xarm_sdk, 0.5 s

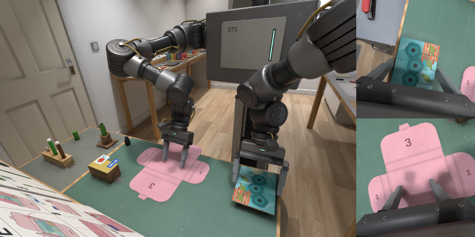R 453 -141 817, 42 2 -91, 6 -100 0, 70. L 425 147 837, 42 7 -90, 16 -99 0, 109. Camera 839 213 1265, -69 -56 -46, -59 80 -8
right.set_servo_cartesian([453.4, -140.8, 816.6, 179.9, -25.1, 3.4])
right.set_gripper_position(537)
left.set_servo_cartesian([424.7, 146.6, 837.5, -179.9, -25.2, 9.2])
left.set_gripper_position(844)

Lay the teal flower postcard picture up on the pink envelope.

right.set_servo_cartesian([460.1, -90.4, 813.3, 179.9, -25.1, -3.9])
right.set_gripper_position(541)
left.set_servo_cartesian([425.6, 147.1, 837.8, -180.2, -24.9, 9.4])
left.set_gripper_position(769)
